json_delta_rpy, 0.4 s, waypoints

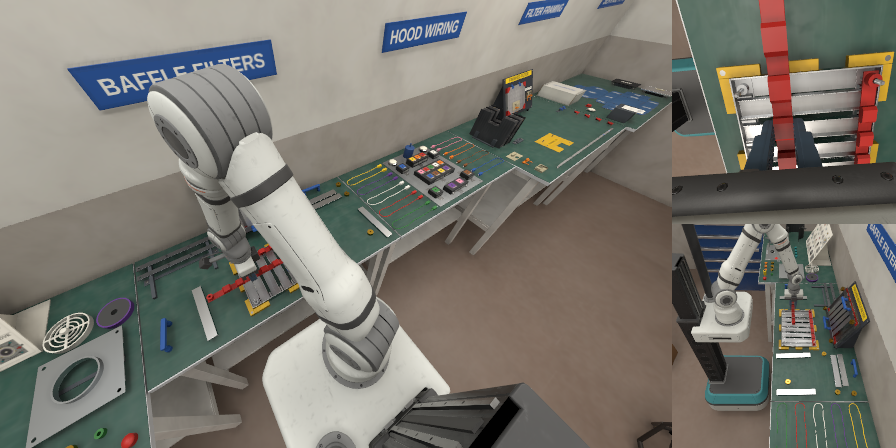R 429 144 95, 1 1 -100, 100 0 1, 19. Base. Camera -13 107 769, 53 -36 -77, -56 -83 0

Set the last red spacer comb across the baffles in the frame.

{"arm": {"position": {"x": -32.8, "y": -37.1, "z": -5.6}, "rotation": {"roll": -0.2, "pitch": 0.1, "yaw": 0.0}, "grip": 0.12}}
